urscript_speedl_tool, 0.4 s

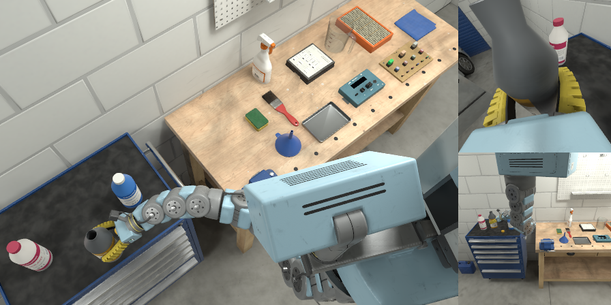R -409 1185 279, -82 41 -40, -43 0 90, 73. Base. Camera 1396, -1 89 45, 100 1 0

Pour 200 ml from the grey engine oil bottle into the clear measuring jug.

speedl(in_tool([0.000, 0.000, 0.000, 0.00, 0.00, 0.00]), a=5)
rq_move(78)
set_base([-0.194, -0.089, -0.109])
